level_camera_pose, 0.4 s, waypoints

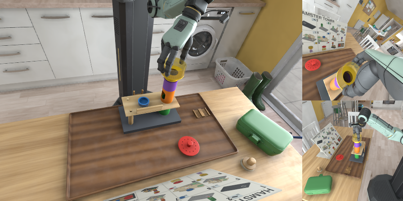R 120 359 527, 1 100 0, -69 1 -72, 83, tips 20 6 149, 31 108 150, 8 107 150, -13 51 67. Base. Camera 659, 6 73 68, 100 -9 0
R530590382501600500431501428083t500500500i500500500m500500500r500500500 B500500500

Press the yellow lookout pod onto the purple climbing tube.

R530592382501600500431501428068t503547492i498475498m500477496
